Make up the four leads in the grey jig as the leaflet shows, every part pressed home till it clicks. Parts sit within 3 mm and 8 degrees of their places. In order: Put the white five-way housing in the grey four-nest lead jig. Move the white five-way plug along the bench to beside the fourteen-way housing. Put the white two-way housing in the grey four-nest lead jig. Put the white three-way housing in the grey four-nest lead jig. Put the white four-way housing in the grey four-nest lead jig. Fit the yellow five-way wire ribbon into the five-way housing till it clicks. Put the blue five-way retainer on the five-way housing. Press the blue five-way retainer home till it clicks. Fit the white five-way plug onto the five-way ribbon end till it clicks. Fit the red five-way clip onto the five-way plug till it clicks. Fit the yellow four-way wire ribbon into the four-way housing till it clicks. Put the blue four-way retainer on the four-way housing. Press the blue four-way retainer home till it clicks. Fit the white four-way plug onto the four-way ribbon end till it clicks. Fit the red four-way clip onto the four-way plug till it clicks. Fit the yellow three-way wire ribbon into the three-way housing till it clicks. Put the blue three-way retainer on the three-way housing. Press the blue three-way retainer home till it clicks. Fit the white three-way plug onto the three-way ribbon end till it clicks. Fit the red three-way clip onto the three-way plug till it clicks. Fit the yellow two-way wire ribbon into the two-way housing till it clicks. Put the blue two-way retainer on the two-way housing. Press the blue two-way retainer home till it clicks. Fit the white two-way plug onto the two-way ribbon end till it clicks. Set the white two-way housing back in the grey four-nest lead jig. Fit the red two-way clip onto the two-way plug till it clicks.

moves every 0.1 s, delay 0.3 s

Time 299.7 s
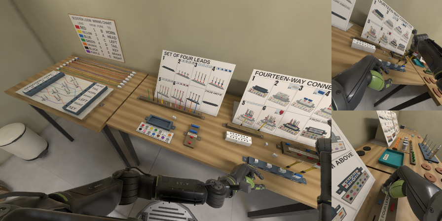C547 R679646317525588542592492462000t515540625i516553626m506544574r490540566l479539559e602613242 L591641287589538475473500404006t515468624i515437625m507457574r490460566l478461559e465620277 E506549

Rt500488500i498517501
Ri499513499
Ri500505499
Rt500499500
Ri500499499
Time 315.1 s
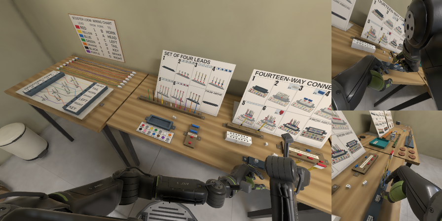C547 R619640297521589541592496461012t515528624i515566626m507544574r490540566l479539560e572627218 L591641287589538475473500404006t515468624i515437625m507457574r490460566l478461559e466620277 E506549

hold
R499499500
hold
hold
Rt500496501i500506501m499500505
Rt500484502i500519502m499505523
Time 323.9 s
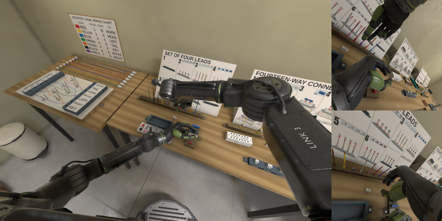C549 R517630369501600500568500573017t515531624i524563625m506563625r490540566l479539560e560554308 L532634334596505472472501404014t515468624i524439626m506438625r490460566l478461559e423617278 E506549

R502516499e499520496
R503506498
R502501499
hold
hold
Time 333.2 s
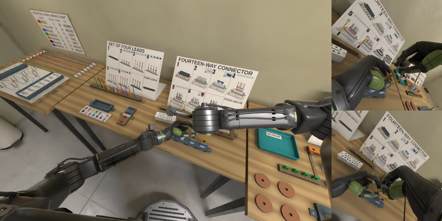C549 R532616332502600507529493595004t515537624i524557625m506555625r490542557l478541553e599560297 L532630334597504475475501403014t515468624i524439626m506438625r490460566l478461559e421617277 E506549

hold
hold
R499498499
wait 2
Rt499506498m500497498
hold
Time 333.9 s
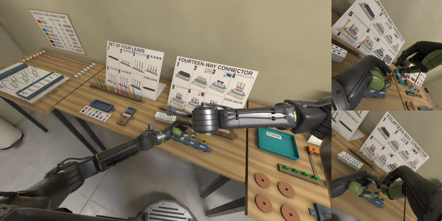C549 R531616333502600507529493595004t515537624i524557625m506555625r490542557l478541553e599560297 L531630334597505475475501403014t515468624i524439626m506438625r490460566l478461559e420616277 E506549

hold
R502502497499498501500 L500499498500500501500
R504503495499497501500 L501499497
R503502495 L501499497500500501500
R501500497500499500500
hold
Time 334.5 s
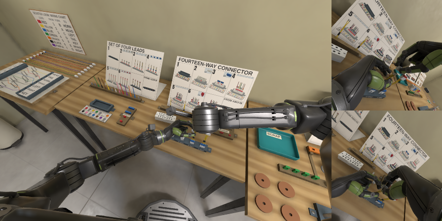C549 R532617332502600506528494596004t515537624i523557625m506556625r490542557l478541553e601560296 L531630334597505475475501403014t515468624i524439626m506438625r490460566l478461559e420616278 E506549

hold
R500500499 Lt500495500i500506500m500505500
hold
R500500499 Li500506500m500505500
L500498499t500496500i500507500m500505500
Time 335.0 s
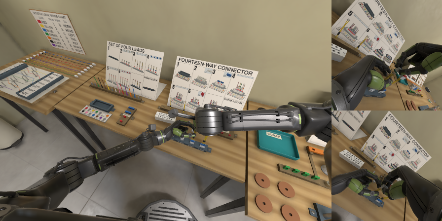C549 R533617332501600506526494596004t515537624i523557625m506556625r490542557l478541553e601561296 L532630334597506475475500403012t515467624i524440626m506439625r490460566l478461559e420616278 E506549

Lt500496500m500505500
L500498499t500496500m500505500
L500498499t500497499i499504498m500501499
L500497499t501492497i498506498m499502498r500500499l501500499
Lt502486494i498507497m499504496r500500497l501500497
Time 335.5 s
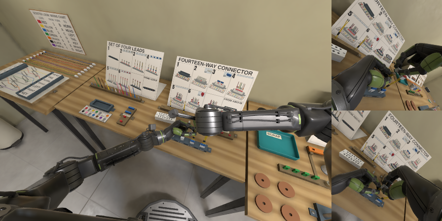C549 R533618332501600506527494596004t515537624i523557625m506556625r490542557l478541553e601561296 L532630334597506475475500403000t515462625i525448626m507447626r490460566l478461559e420616278 E506549

Lt502484494m499506497
Lr500500497l501500497
Lr500500497l500500498
Lt503485495l500500498
Lm500506497r500500497l500500498
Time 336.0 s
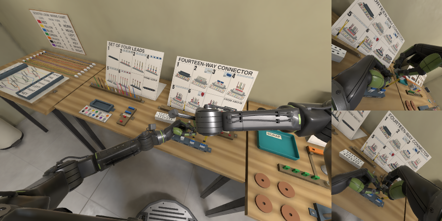C549 R533618332501600506526494596004t515537624i523557625m506556625r490542557l478541553e601561296 L532629334597506475475500403000t514461624i524452625m506447625r490460563l479461556e420616278 E506549

hold
Lr500499497l500499498
Rt501506499i500496499m500497499
hold
Li499503499r499499499l500499499
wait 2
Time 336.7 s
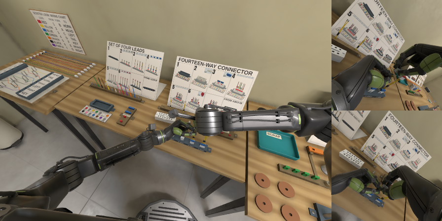C549 R533618332501600506526494596004t515537624i524557625m506556625r490542557l478541553e601561296 L532629334597506475475500403000t514462624i524452625m506448625r491459558l479460553e420616278 E506549

R499500498503500500500 Lt504484494r500499499l500499499
R499500496507501499500e497501502
R498500494509501498500e494501504
R498500493510501498500
R499500495508501498500
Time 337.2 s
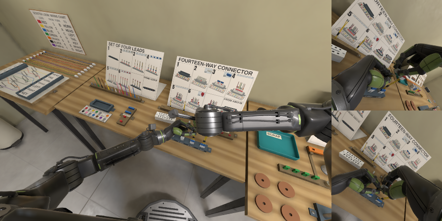C549 R532618331501600509527491596004t515537625i524556625m506556625r490542557l478541553e601561296 L532629334597506475475500403000t514461624i524451625m506447625r490458556l478458551e420616278 E506549

R499500496506501499500
hold
hold
hold
hold
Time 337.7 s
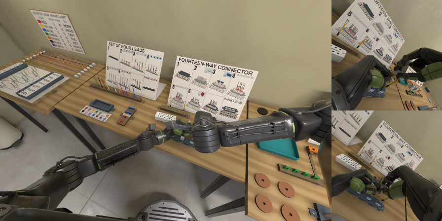C549 R532618330504597522528477593004t515537625i524556625m506556625r490542557l478541553e599563297 L532629334597506475475500403000t514461624i524451625m506447625r490458556l478458551e420616278 E506549

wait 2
R500499500498502500500
R500499500497504501500
R500499500496505501500
R501499500497504501500
Rt502507498
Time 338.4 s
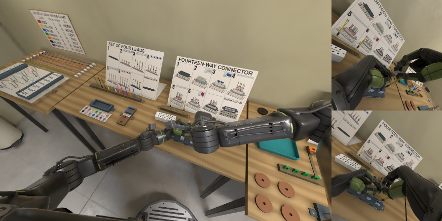C549 R532618330504598521530479593004t515537625i524556625m506556625r490542557l478541553e598563297 L532629334597506475475500403000t514461624i524451625m506447625r490458556l478458551e420616278 E506549

hold
hold
hold
hold
hold
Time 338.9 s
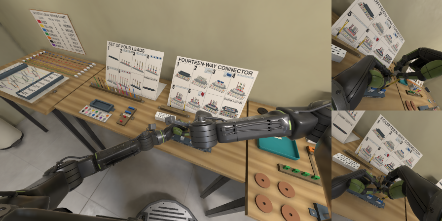C549 R532618330504598517535482592004t516537625i524557625m506556625r490542557l478541553e598563298 L532629334597506475475500403000t514461624i524451625m506447625r490458556l478458551e420616278 E506549

R500499500
R500500500500499500500
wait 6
R500499498500499500500
R500499497
R500500498500499500500
R500501499
